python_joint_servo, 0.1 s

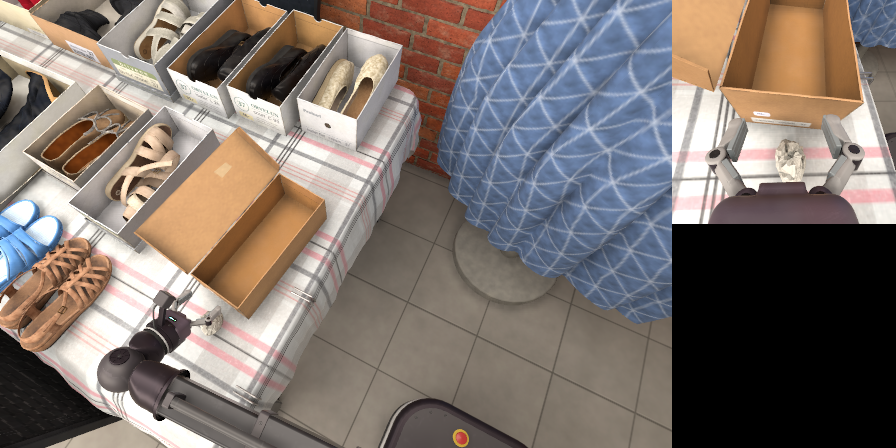R joints -95 135 135 -59 -97 -92, 153 738 91, 86 -4 -51, 0 -100 9, 67. Torso joints 431. Camera 100 374 883, 38 23 -90, 46 -89 -3
arm.servo_j([-1.656, 0.135, 0.135, -1.030, -1.689, -1.603])
arm.gripper.move(0.067)
torso.move(0.431)

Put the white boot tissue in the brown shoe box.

arm.servo_j([-1.655, 0.127, 0.127, -0.987, -1.672, -1.515])
